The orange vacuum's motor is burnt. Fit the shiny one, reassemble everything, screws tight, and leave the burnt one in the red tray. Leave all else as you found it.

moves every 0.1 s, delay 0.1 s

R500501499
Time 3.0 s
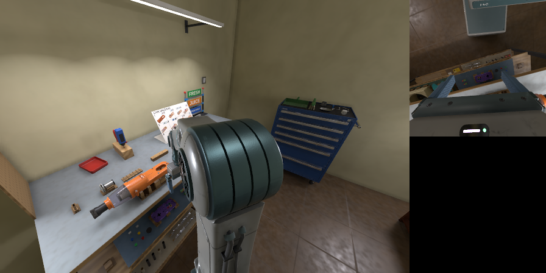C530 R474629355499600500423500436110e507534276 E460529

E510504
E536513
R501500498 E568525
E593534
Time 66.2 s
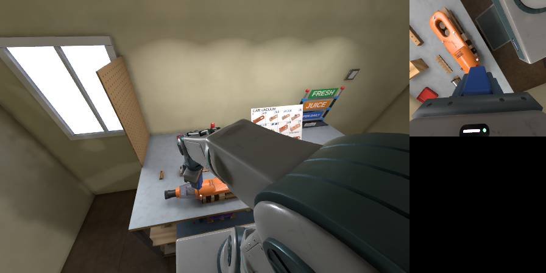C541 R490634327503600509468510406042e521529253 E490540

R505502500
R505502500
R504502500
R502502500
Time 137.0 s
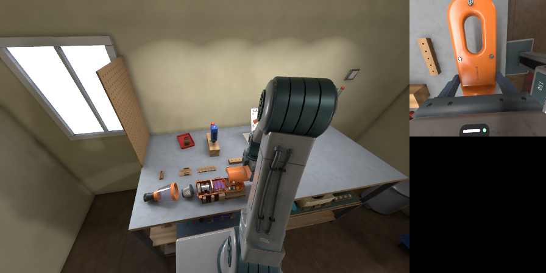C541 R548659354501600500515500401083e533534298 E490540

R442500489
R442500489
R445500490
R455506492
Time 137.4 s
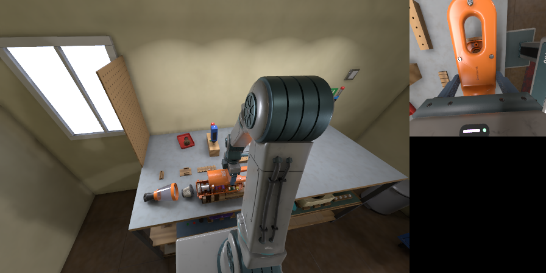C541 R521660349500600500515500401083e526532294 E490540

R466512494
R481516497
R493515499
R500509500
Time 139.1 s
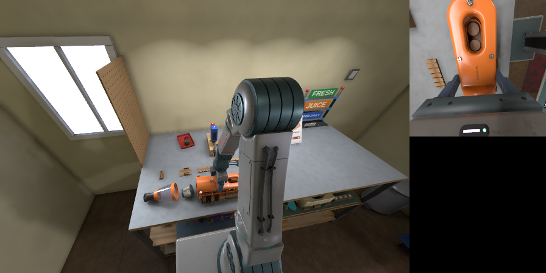C541 R514670347495600501515501401083e524535303 E490540

R499505499
R499505500
R499504500
hold
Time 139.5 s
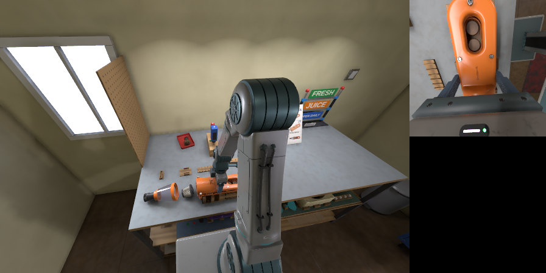C541 R514673347495600501515501401083e523536305 E490540

R500501500
R500501501
R500501502499500500500
R500501503
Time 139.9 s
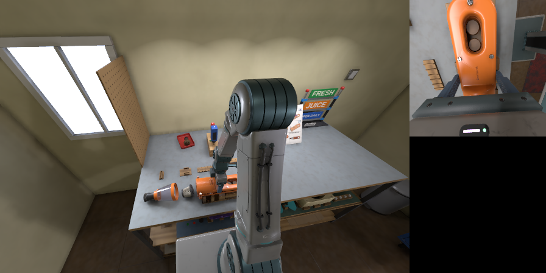C541 R514673348495600500515500401083e523537306 E490540

R500501503499500500500
R500500502
hold
R500500500
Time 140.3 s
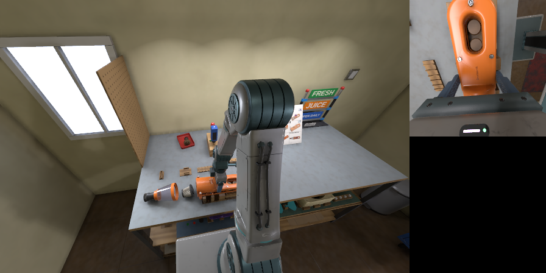C541 R513674348495600499515500401083e523537307 E490540

R500501500
hold
R500500500499500500500
hold
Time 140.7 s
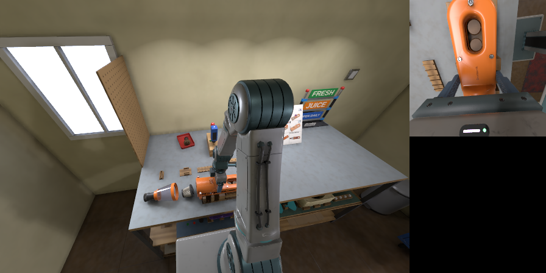C541 R513674348495600499515499401083e523538307 E490540

hold
hold
R500501499
R499502498
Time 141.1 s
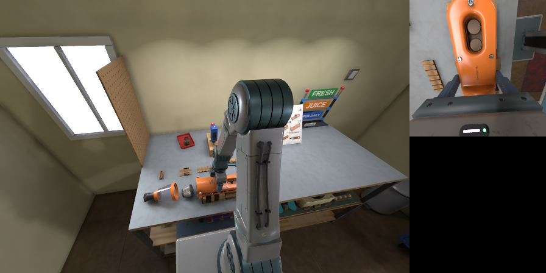C541 R513674348495600498515499401083e523538308 E490540

hold
R500500500
R501500500
R502501500501500500500
R502501499
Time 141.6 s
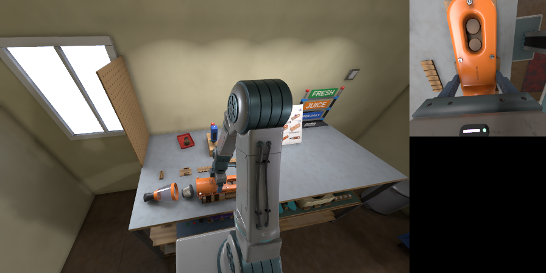C541 R513675348495600498515499401083e523538308 E490540

hold
R501501500500500499500
R501502500
R501502500500500499500
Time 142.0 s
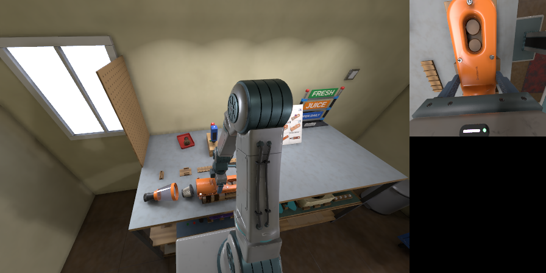C541 R514675348496600499515500401083e523538308 E490540

R501502500501500499500
R500502500501501498500
R500503500
R500503500500500499500
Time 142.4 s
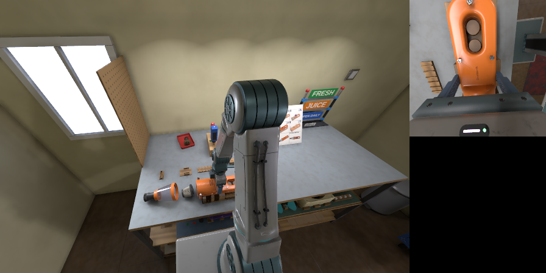C541 R514676348499600500515500401083e521538309 E490540

R500503500500500499500
R500504501
R500505501
R500500500500500500500
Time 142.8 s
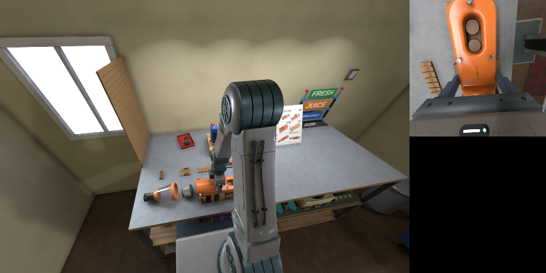C540 R514676348499600499515500401083e520539309 E490540

hold
hold
hold
hold
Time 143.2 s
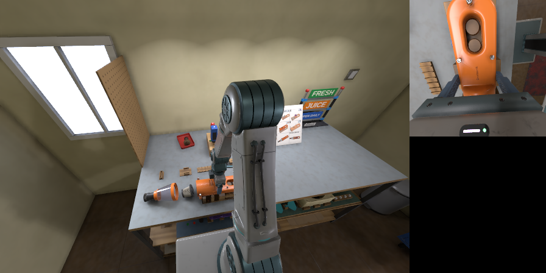C541 R514676347499600499515500401083e520538309 E490540

hold
R500500500501500499523
hold
hold
hold
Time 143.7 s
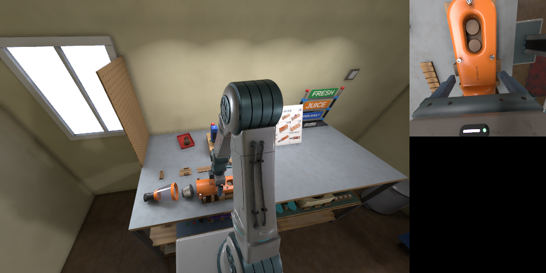C541 R514676347500600500515500401106e520538308 E490540

hold
R500500500
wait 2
R500492500
R499484500500500500504
R491480499
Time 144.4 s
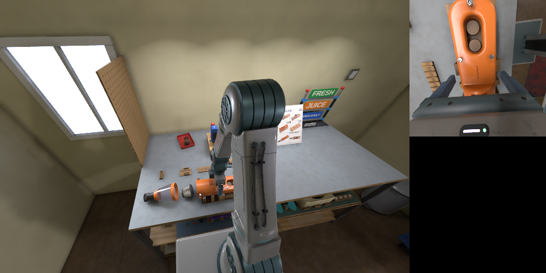C541 R513672347500600500515500401110e520537305 E490540

R481482498
R468490496
R459497494
R455500494
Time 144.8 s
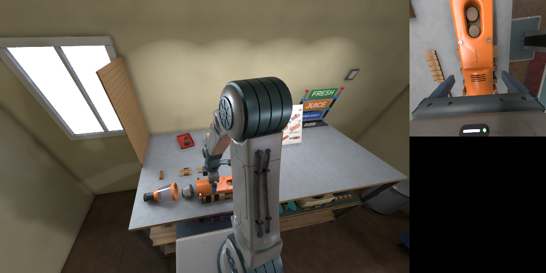C541 R501668346500600500515500401110e516535300 E490540

R456502494
R466509495
R477518497500500500496
R489525499
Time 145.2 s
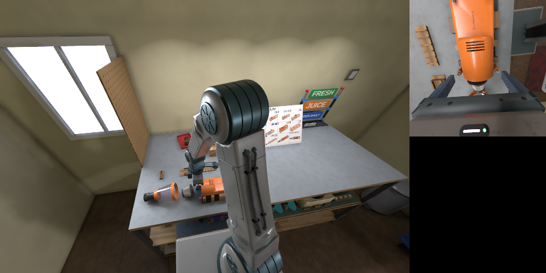C541 R486672343501600500515499401107e508538303 E490540

R495530501
R499529501
R501517500
R501507500
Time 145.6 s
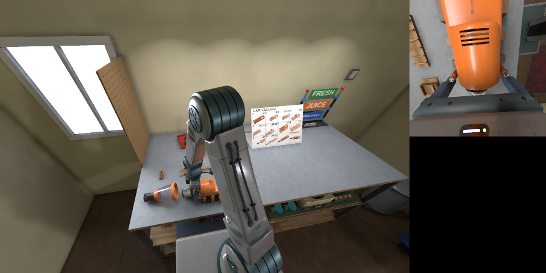C541 R485683343501600500515500401106e503543311 E490540

hold
hold
R501500500500500501460
R500500500500500501460
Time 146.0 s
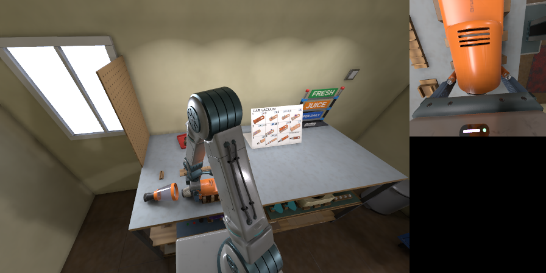C541 R485683343500600500515500401090e503544312 E490540

R500500500500500500460
R499500503501500500460
R499500503501500500490
R499500503501500500490
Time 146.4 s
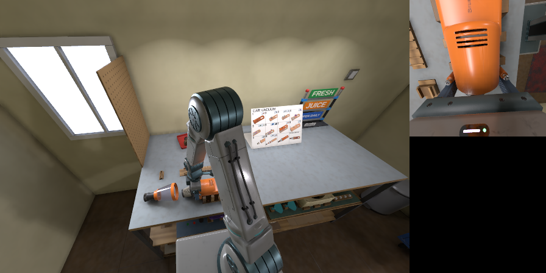C541 R485683343500600500515500401083e503544312 E490540

R499500503501500500490
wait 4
R500500500500500500500
hold
hold
hold
R500500501500500500526
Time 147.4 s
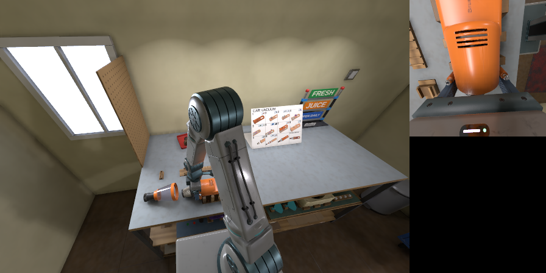C541 R485683343500600500515500401083e503544312 E490540

hold
hold
hold
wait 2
R499490501
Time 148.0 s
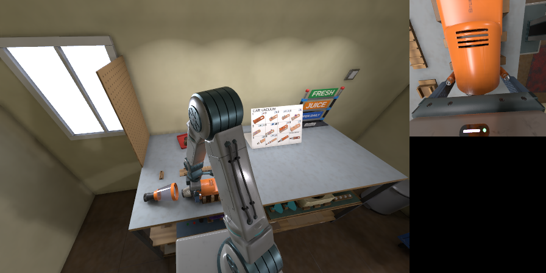C541 R485683343500600500515500401109e503544312 E490540

R497481501501500500490
R487477498
R477479495500500500494
R475487496
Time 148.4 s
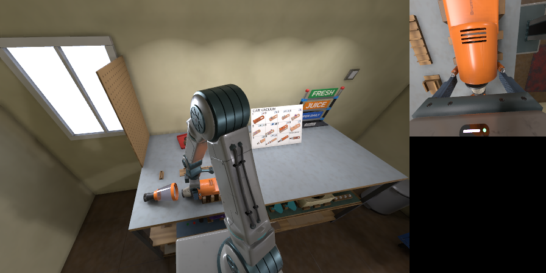C541 R480675342500600500515500401093e504540305 E490540

R481495496
R490500498
R496500499500499500500
R500500500
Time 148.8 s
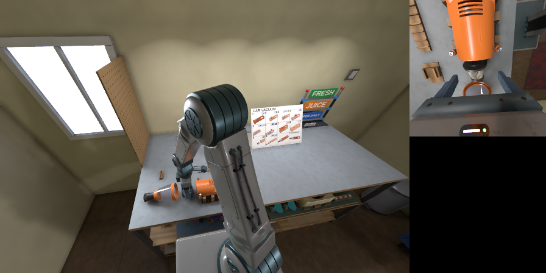C541 R474673341500600500515500401093e502540303 E490540

hold
hold
hold
R500508502500501500489
R500517504500501500484
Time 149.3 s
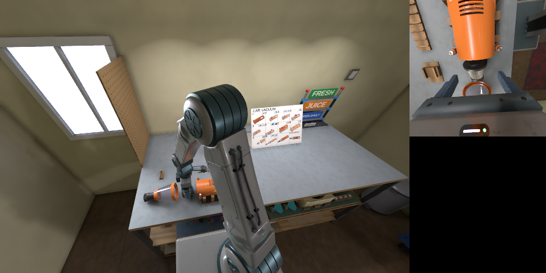C541 R474674341500600500515500401093e502540304 E490540

R500526504
R500529502
R500525501
R500518500
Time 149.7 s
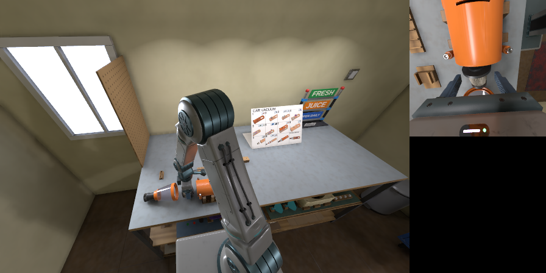C541 R474685342500600500515500401077e496547313 E490540

R500509500
R500503499500500500497
R500500500
R500500500500500500460
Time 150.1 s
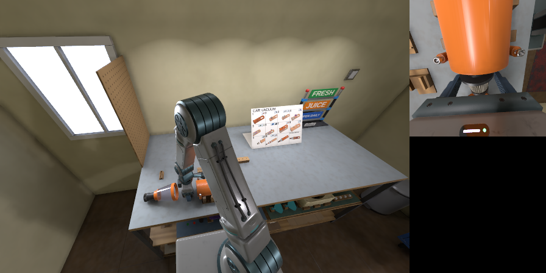C541 R474688342500600500515500401074e495548314 E490540

R500500500500500500460
R500500500500500500460
R500500500500500500490
R500500500500500500490
R500500500500500500490
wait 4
R501493500500500501500
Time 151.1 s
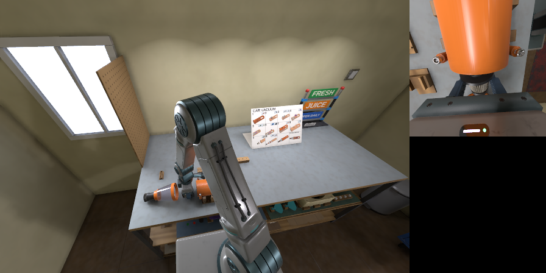C541 R474688342500600500515500401051e495548314 E490540

R502487500500500503500
R505484499499500506500
R507484498498500509500
R507487498498500509500
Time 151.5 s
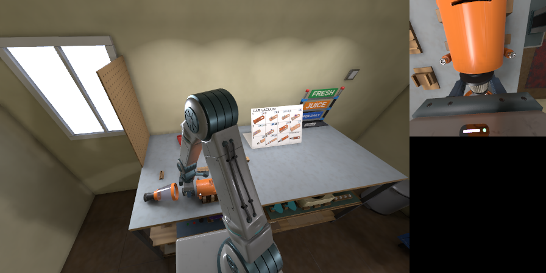C541 R476682342492600499514500401051e505544313 E490540

R506491498499500508500
R502495499
R501498500
hold
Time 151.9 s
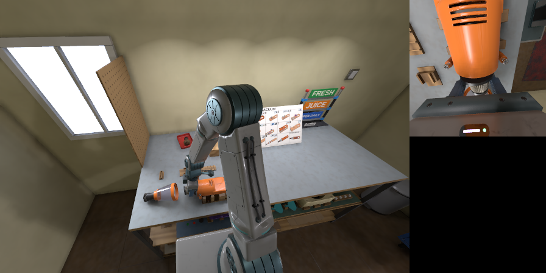C541 R477679342485599498515500401051e513542314 E490540

hold
hold
R501500500
R502500500
R503500500
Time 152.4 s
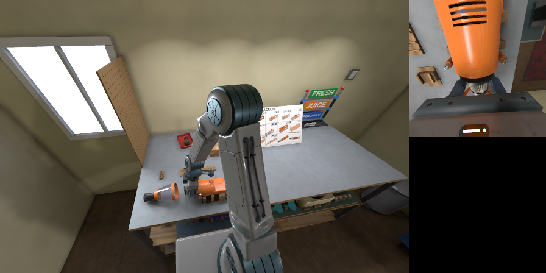C541 R478680342485599498514500401051e513542314 E490540

R503500500
R502500500
R502501500
R502502501499499500500
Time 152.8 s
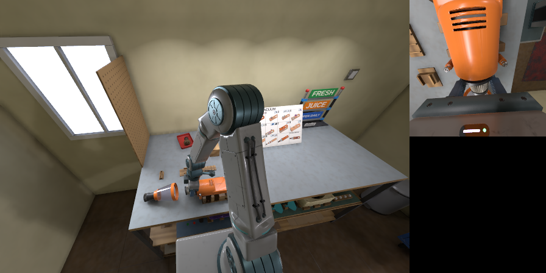C541 R479680342485599498514500401051e514542314 E490540

R503502501
R503502501500500500500
R502502500
R502503500
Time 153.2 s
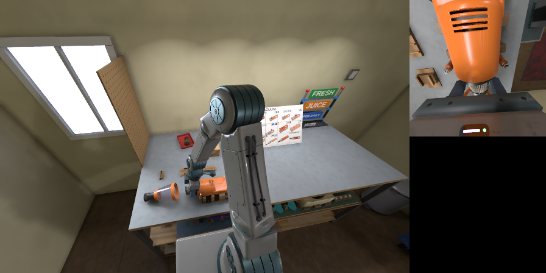C541 R479680342484599498515500401051e515543315 E490540

R502503501
hold
R502503501500500501500
R502503501500500502500
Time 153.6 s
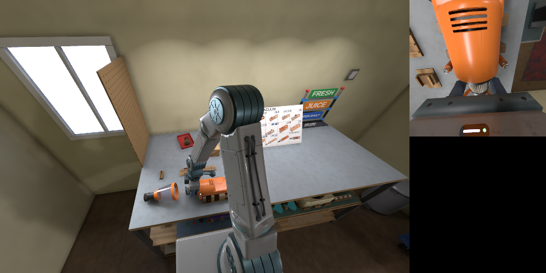C540 R479681342484599497515500401051e515543316 E490540

R502503501499500504500
R501502501499500504500
R501502500499500505500
R501502500499500504500
